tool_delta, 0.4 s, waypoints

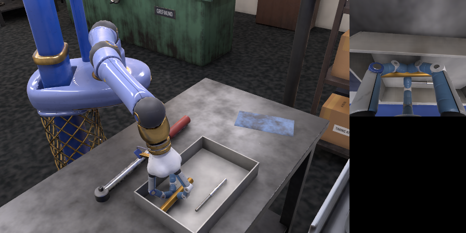R -23 652 575, 19 97 -15, 91 -12 40, 11, tips 0 -8 133, 6 2 133, -22 12 133. Camera 1467, -2 57 82, 100 3 0

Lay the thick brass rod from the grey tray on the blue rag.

R502538442501501509489t500505496i493497494m508496497
